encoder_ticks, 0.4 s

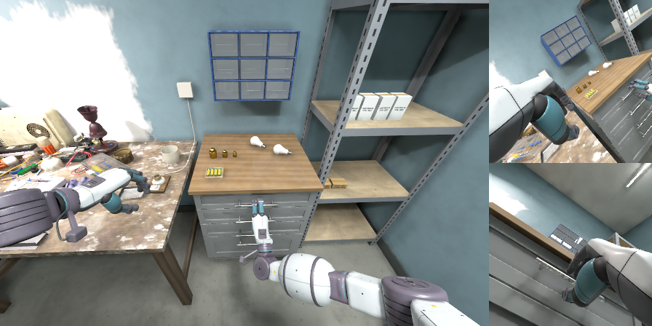R joints 67 26 -91 73 -84 -82 133, 791 -55 714, 99 4 -14, 14 2 99, 36, tips 21 30 153, 29 87 155, 5 86 154. L joints 69 91 -58 137 24 -33 65, 604 322 982, 40 -12 -91, -87 26 -41, 36, tips 22 -30 153, 30 -86 154, 6 -87 154. Torso joints 435. Base. Head 0 37. Camera 224 0 1403, 80 0 -60, 0 -100 0
2805,2340,1017,2876,1091,1117,3567,36,21,30,153,29,87,155,5,86,154,2834,3083,1392,3604,2324,1671,2787,36,22,-30,153,30,-86,154,6,-87,154,435,0,0,2048,2048,2470

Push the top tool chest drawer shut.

2805,2343,1013,2882,1092,1113,3564,37,21,29,153,29,87,155,5,88,154,2833,3083,1392,3603,2323,1671,2788,36,22,-30,153,30,-86,154,5,-87,154,435,0,0,2048,2048,2470
